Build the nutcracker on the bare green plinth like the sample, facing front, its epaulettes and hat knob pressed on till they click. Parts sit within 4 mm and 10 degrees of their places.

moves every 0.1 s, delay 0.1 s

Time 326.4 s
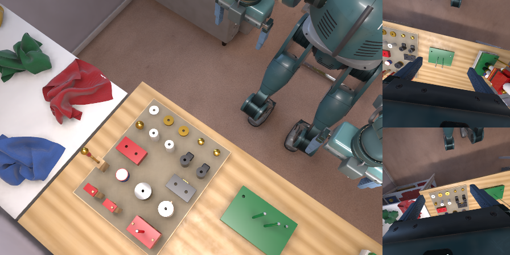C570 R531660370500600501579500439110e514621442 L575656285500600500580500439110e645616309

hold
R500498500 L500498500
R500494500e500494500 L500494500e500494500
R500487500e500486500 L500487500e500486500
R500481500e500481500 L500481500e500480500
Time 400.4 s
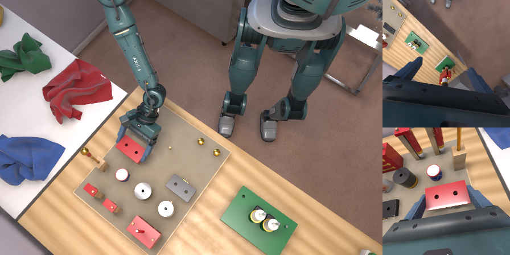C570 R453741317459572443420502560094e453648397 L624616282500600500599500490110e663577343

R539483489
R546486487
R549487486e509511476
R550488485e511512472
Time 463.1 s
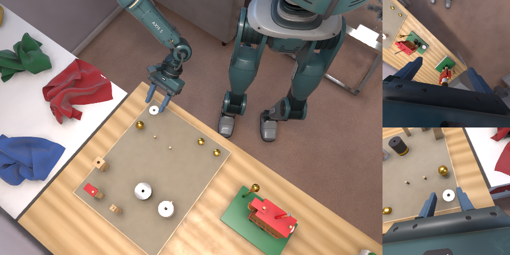C570 R469742356457571444422502563049e451643410 L624616282500600500599500490110e663576343

R497513498
R499511500
R500509500
hold
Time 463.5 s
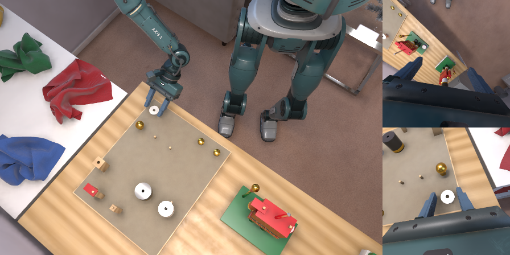C570 R468747355457571445422502563049e451646408 L624616282500600500599500490110e663576343

hold
R500500500500501500475
hold
R500500500500500500500
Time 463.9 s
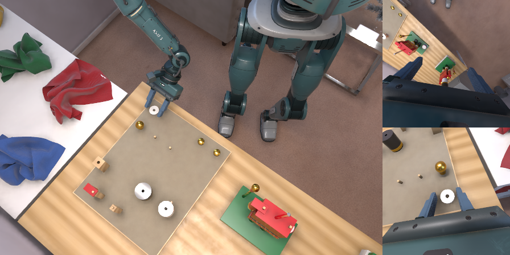C570 R468748355457571445423502563043e452648407 L624616282500600500599500490110e663576343

hold
R500500500
hold
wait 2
R500490499
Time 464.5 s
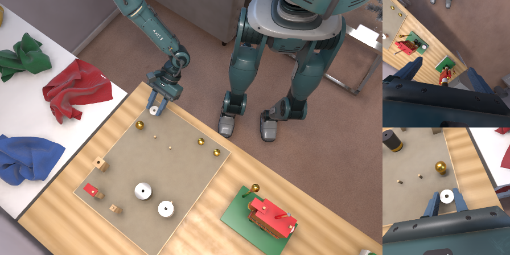C570 R468748355457571445422502563033e452648407 L624616282500600500599500490110e663577343

R501481497
R503477492500499500500
R505478485500497500500
R510480473500496500500
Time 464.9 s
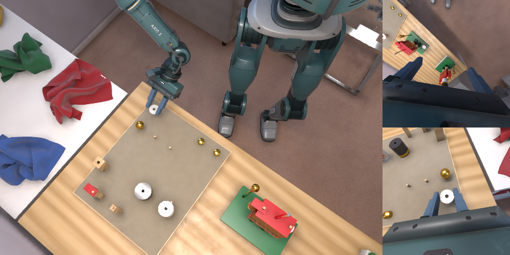C570 R469740352458572444422502562033e451643409 L624616282500600500599500490110e663576343

R515481462500496500500
R520482457500495500500
R524481456500493500500
R528480456499492500500e504509477
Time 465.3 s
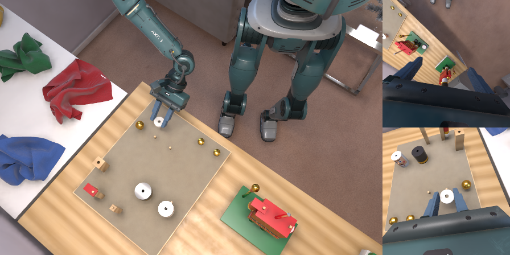C570 R476732336462572442417502556033e451643406 L624616282500600500599500490110e663576343

R530480457499492500500
R532478460500492500500
R533477463500492500500
R534475464500491500500
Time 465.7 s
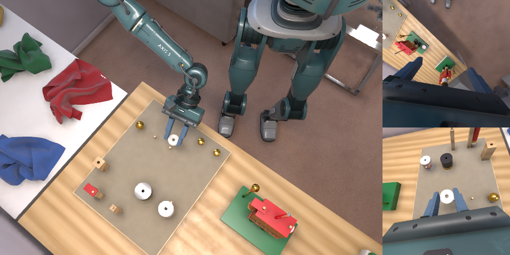C570 R489722318469571437411502546033e453647396 L624616282500600500599500490110e663577343

R535474466500491500500
R536472468500491500500
R537471470499491500500
R537469473500491500500
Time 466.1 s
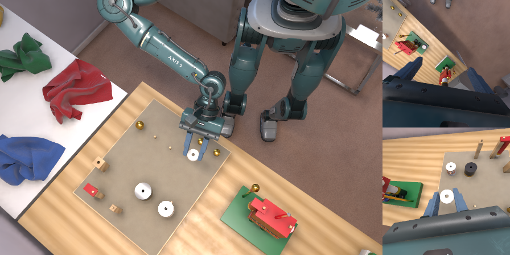C570 R504711304478571433406502533033e456650384 L624616282501600500599500490110e663577343

R537468474500491500500e513495469
R538468475500491500500
R538467477500491500500
R537466478500491499500
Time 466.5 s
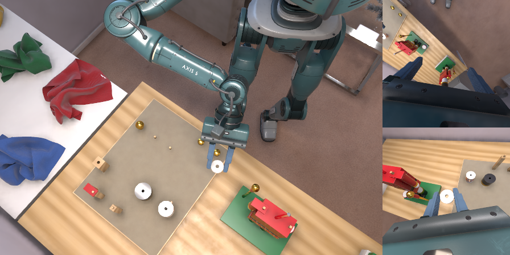C570 R521697293487571431402502520033e462649371 L624616282501600500599499490110e663577343

R536465479499492500500
R537464480499492500500
R537463480500493500500
R536464479500493500500
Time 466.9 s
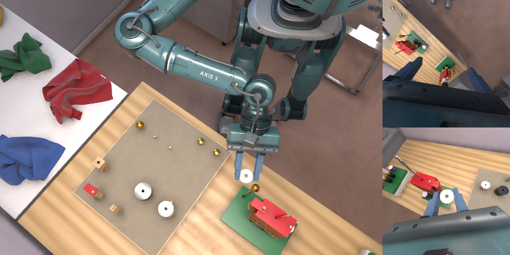C570 R537681284496571430400502508033e470645358 L624616282501600500599499490110e663577343

R534465479500494500500
R529468480500495499500
R523474481500496499500
R514483482
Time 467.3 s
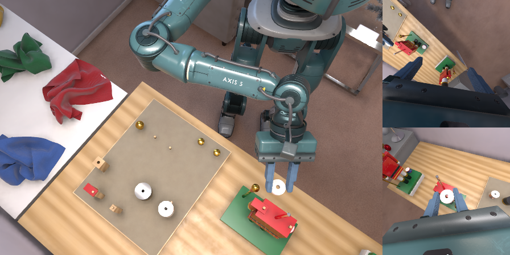C570 R550667275502571430400503499033e480639347 L624616282500600500599500490110e663577343

R508489484499499500500
R503495491
hold
hold
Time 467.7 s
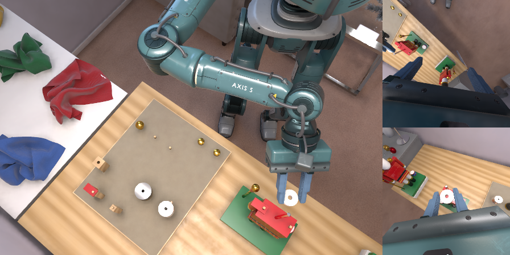C570 R554663270504571430400503498033e485636343 L624616282500600500599500490110e663577343

hold
hold
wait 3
R500501490
R501501480501499500500
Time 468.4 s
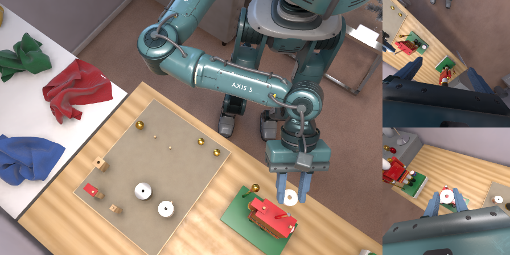C570 R553663270504571430400503498033e485636343 L624616282500600500599500490110e663577343

R501503479
R501504484
R500506492
R500506497
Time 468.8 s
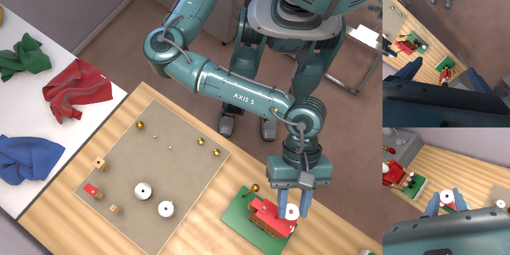C570 R554664262504572430400503497033e489636341 L624616282500600500599500490110e663577343

R500507500
R500506500
R500504500
hold
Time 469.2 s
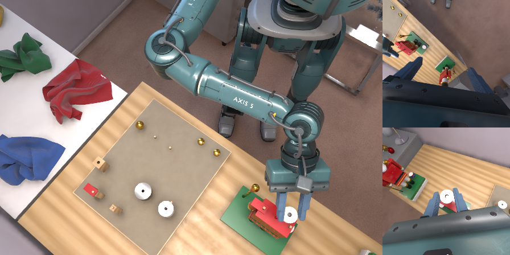C570 R554667261504572430400503497033e489638341 L624616282500600500599500490110e663577343

hold
hold
R500510500
R500523500
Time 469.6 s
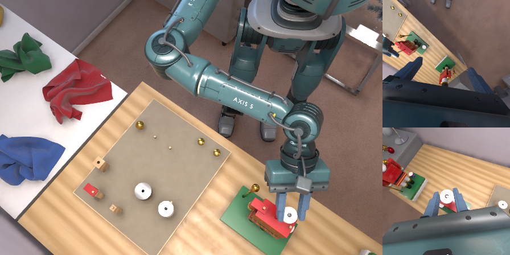C570 R554668261504571430400503497033e489638341 L624616282500600500599500490110e663577343

R500534500
R500538500
R500539501
R500535501
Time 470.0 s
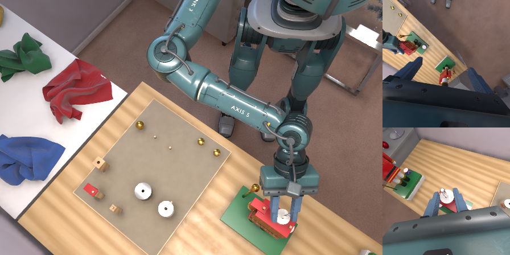C570 R554683261504572430400503497033e489644342 L624616282500600500599500490110e663577343

R500526500
R500516500
R500508500500500501500
R500504500500500501510
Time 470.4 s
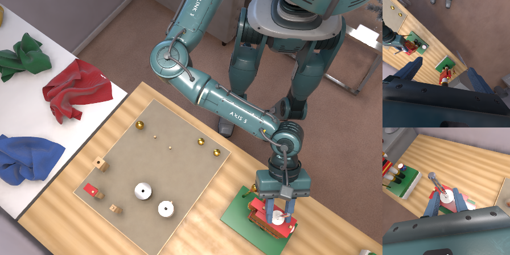C570 R554692261504571430400503497033e490650344 L624616282500600500599500490110e663577343

R500502500500500500507
hold
hold
hold
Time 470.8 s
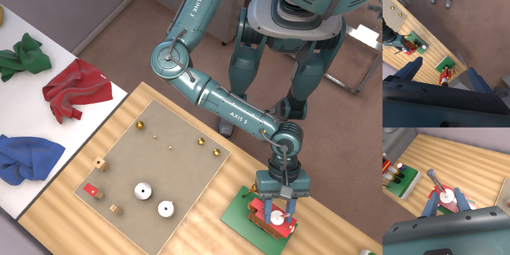C570 R554693261504571430400503497040e490650344 L624616282500600500599500490110e663577343

hold
hold
hold
R500499500
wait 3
R500493507
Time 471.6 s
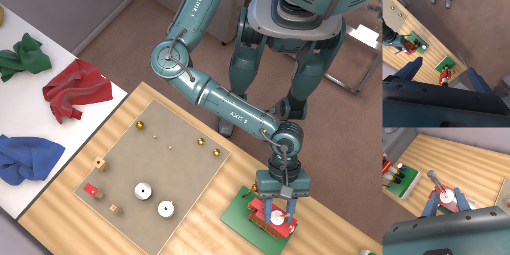C570 R554693261504571430400503497040e490650344 L624616282500600500599500490110e663577343

R499485516
R497483522
R494486525500501500500
R490495531
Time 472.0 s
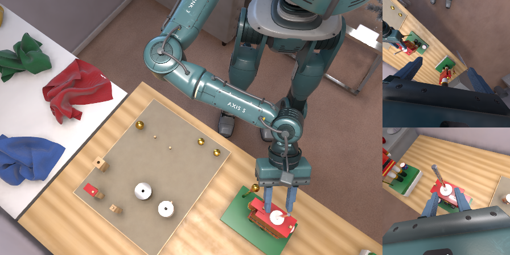C570 R553687269504571430400503497040e486648345 L624616282500600500599500490110e663577343

R485505537500502500500
R480515540
R478522540500502500500
R477528538501503500500e479508525
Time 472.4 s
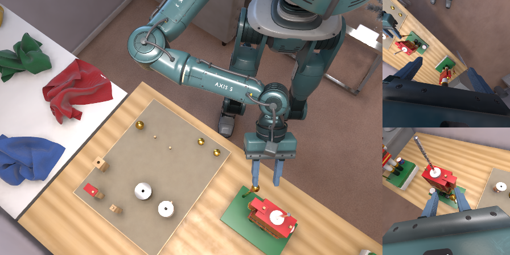C570 R546690284502571429400503500040e477649353 L624616282500600500599500490110e663577343

R478531537501504500500e481509525
R479534535500503500500e483511527
R479537534500503501500
R480539532500503500500
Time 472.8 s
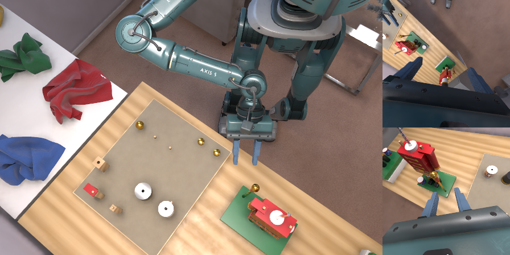C570 R536704300499571430400502505040e468654365 L624616282500600500599500490110e663577343

R481541530501503500500
R482542527501503500500
R482543525500503500500
R484544522
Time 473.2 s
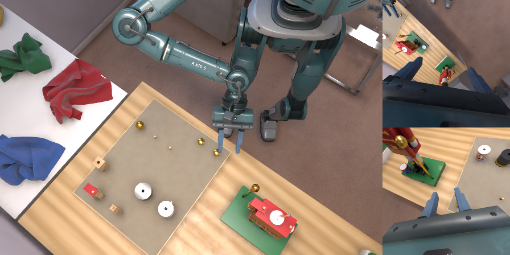C570 R528722313495571430400502509040e463659376 L624616282500600500599500490110e663577343

R486542518500502500500
R491533510
R496523504
R498511501
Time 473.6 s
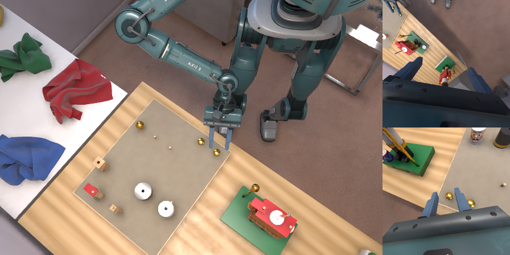C570 R523738319493571430401503512040e463664382 L624616282500600500599500490110e663577343

R499503500
hold
hold
R500505495
R500511491
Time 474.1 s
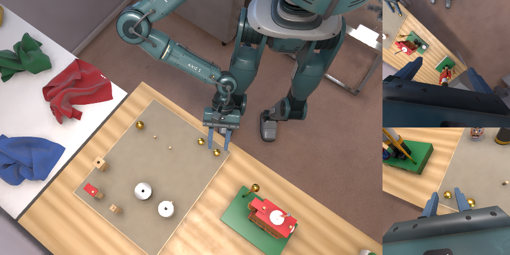C570 R523739319493571430401503512040e464666383 L624616282500600500599500490110e663577343

R500514492
R500514496
R500512500
R500509501
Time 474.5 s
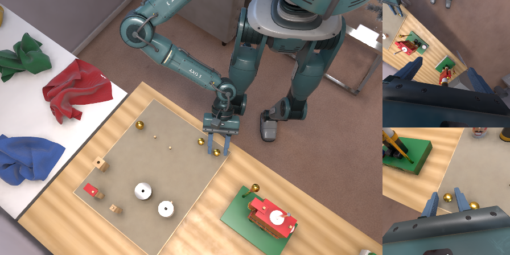C570 R523745316493571430401502512040e466668381 L624616282500600500599500490110e663577343

hold
hold
R500500500500500500472
hold
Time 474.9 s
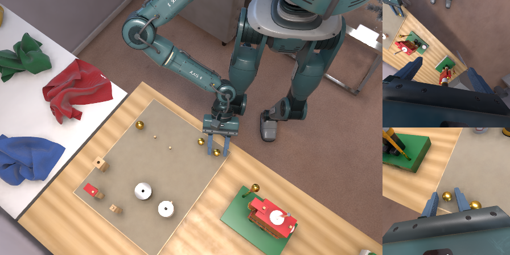C570 R523747316493571430401503512040e467669381 L624616282500600500599500490110e663577343

hold
hold
hold
hold
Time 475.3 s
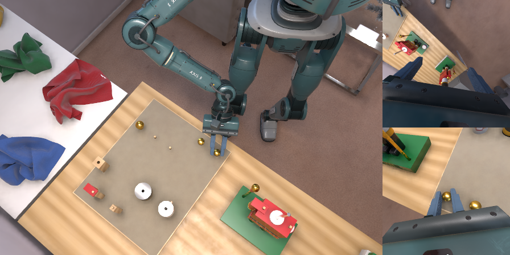C570 R523747316493571430401503512022e467669381 L624616282500600500599500490110e663577343

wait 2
R500490499
R500479498
R499467493e492483495
R500458488
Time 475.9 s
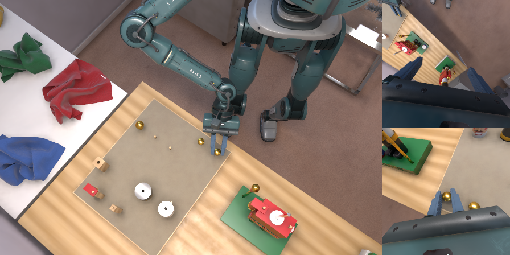C570 R523743316493571430401503512022e465667381 L624616282500600500599500490110e663577343

R501453482
R503452479
R504452477
R506453476
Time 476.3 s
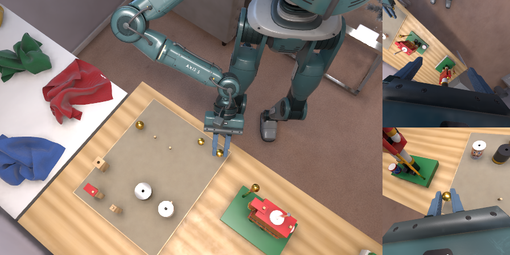C570 R523723309494571430401503512022e462658378 L624616282500600500599500490110e663577343

R510455475
R513457473
R516459472
R520462471
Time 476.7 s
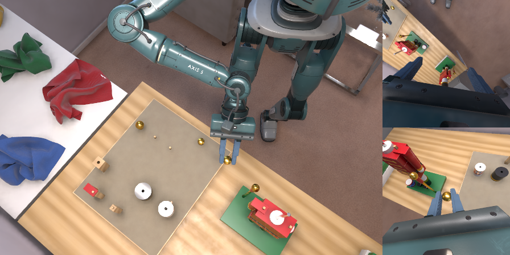C570 R527704298494571430401502511022e464652370 L624616282500600500599500490110e663577343

R525467470
R528473470
R530482470
R530489470e530495471
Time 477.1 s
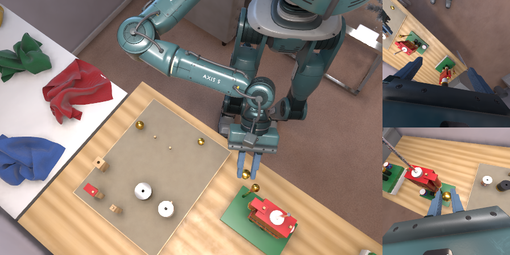C570 R537689286494572431401502511022e472648357 L624616282501600500599499490110e663577343

R522494474
R512498481
R504500490
hold
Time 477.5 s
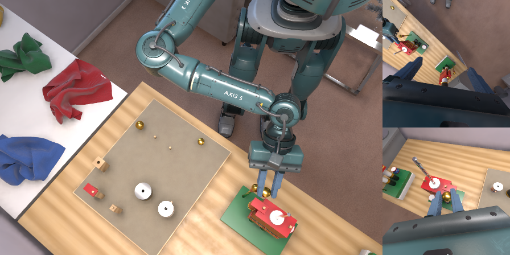C570 R547686275494572431401502511022e483647347 L624616282500600500599500490110e663577343

hold
hold
hold
hold
R499500491
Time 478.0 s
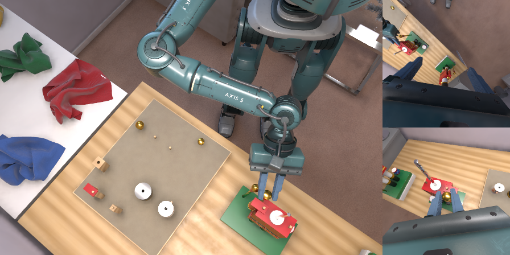C570 R547686274494572430401503511022e483647347 L624616282500600500599500490110e663577343

R498500482
R498502482
R498505487
R499506494
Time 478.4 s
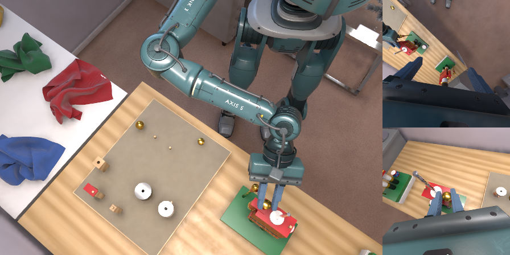C570 R546687268494572431401503511022e485647346 L624616282500600500599500490110e663577343

R500506498
R500506500
R500506500
hold
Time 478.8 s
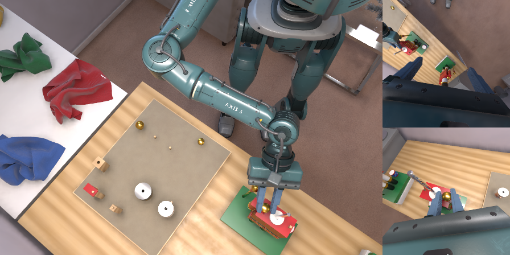C570 R546690267494572430401503511022e485648346 L624616282500600500599500490110e663577343

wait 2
R500500500
R500501500500500500510
R500501500500500500506
hold
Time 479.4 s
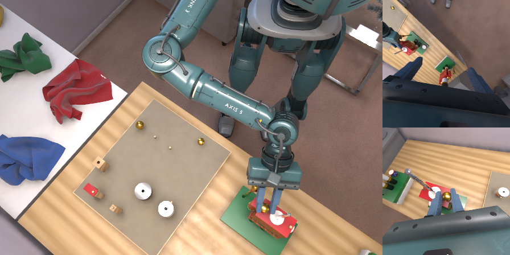C570 R546690267494572430401503511025e485648346 L624616282500600500599500490110e663577343

hold
R500499500
R500495500
R500491500
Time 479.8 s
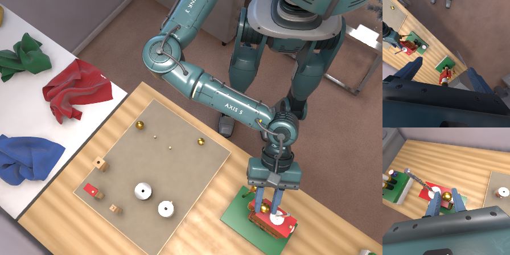C570 R546690267494572430401503511028e485648346 L624616282500600500599500490110e663577343

R500491500
R500493500
hold
R500499500
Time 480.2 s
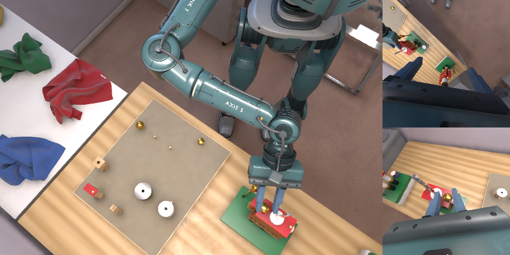C570 R546687267494572430401503511028e485647345 L624616282500600500599500490110e663577343

R500500500500500500472
hold
hold
hold
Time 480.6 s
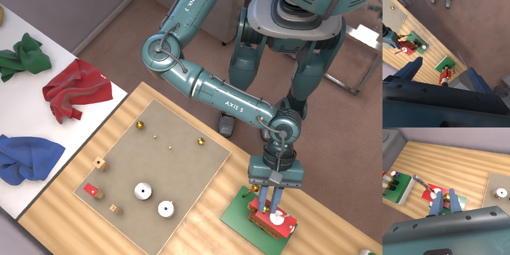C570 R546687267494572430401503511012e485647345 L624616282500600500599500490110e663577343

hold
hold
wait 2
R500502500
R500505500
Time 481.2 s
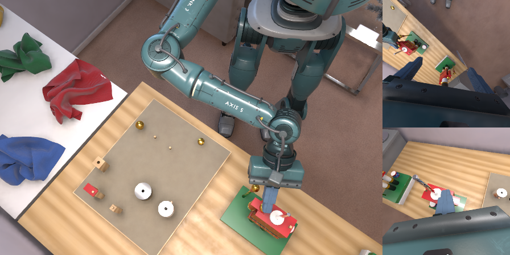C570 R546687267494572430401503511000e485647345 L624616282500600500599500490110e663577343

R501507501
R501508501
R500511501
R500514501
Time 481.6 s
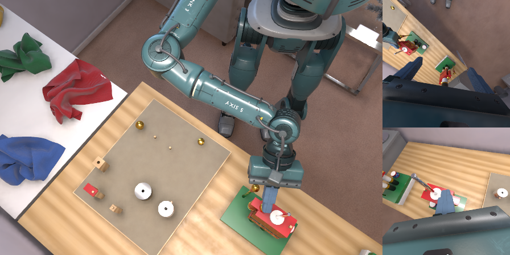C570 R546688267494571430401503511000e485647346 L624616282500600500599500490110e663577343

R500516502
hold
hold
hold
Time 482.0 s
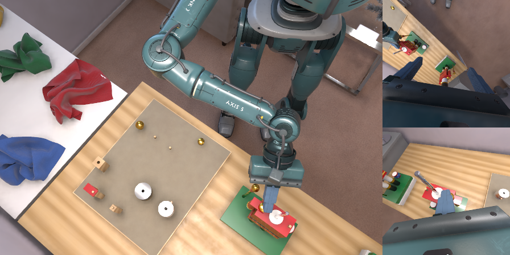C570 R547688267494570428401503511000e485648346 L624616282500600500599500490110e663577343

R498498505502502500500
R497484510502505500500
R492482512502510499500
R484492516505516499510
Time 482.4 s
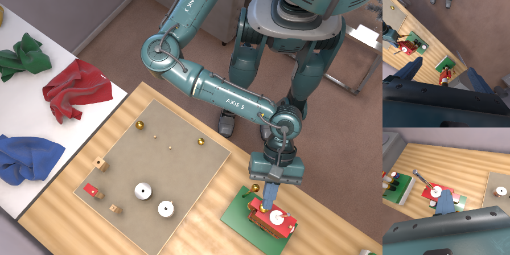C570 R546685269492570429401503514000e485647346 L624617282500600500599500490110e663577343

R474506519510523497507
R468514519514530495510
R467519519516533492500
R470518518516533489511
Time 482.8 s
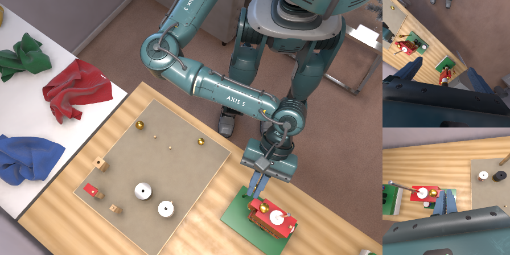C570 R536686277475580445411503546007e485647346 L624616282500600500599500490110e663577343

R473517517516533486500
R476516515515533484506
R478515514512533483500
R480514513509533483505
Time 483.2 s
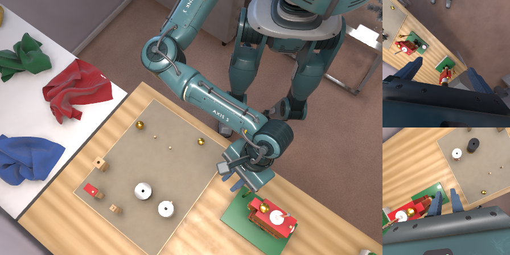C570 R524694284474595480444502583024e485651347 L624616282500600500599500490110e663577343

R480513511506534483500
R480512510504535483506e484508516
R479512508501536487500
R478511507499538492504
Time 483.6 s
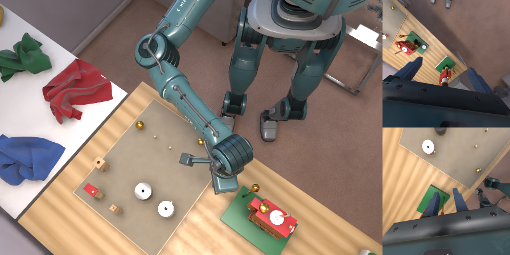C570 R516699289495600500493500600035e480655353 L624616282500600500599500490110e663577343

R477511508499539497500
R475510508500539499500
R475510507500539500500
R475510507500539501500
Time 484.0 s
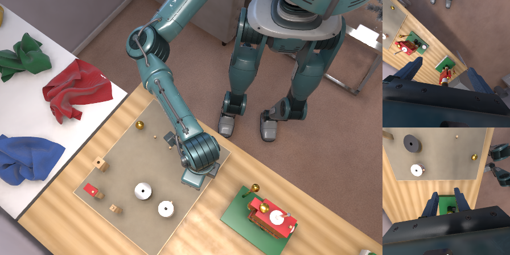C570 R506704292502600500549499587039e474659360 L624616282500600500599500490110e663577343

R475509507500539501500
R475509507500539500500
R475508507500539500500
R475508507500540500500
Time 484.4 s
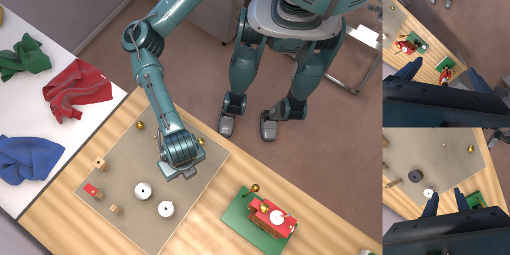C570 R495708295502600500589499546039e470661366 L624616282500600500599500490110e663577343

R475507507500540500500
R474507507500539500500
R474507507500539500500
R474506507500539500500e493499511
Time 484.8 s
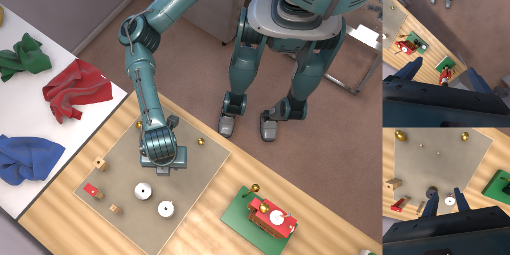C570 R484711298502600500599498488039e468663372 L624616282500600500599500490110e663577343

R474505507500539501500
R473505508500539501500
R472505508500539500500
R471505507500540500500
